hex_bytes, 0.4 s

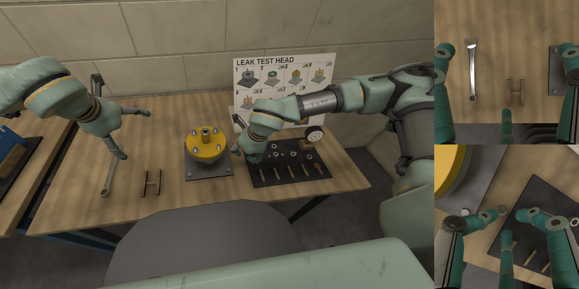R 103 501 355, -7 97 23, 99 4 13, 30, tips 0 -23 147, 20 12 147, -20 12 147. L -277 361 342, -7 88 47, 80 -23 55, 142, tips 0 82 147, 71 -41 147, -71 -41 147. Base. Head -8 52. Camera 1391, 0 79 62, 100 0 0

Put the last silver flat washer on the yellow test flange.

7A97EA9967895A380AC9E80080080080080080080080080080080080080080080000C800800800800800800800800800800800800800800
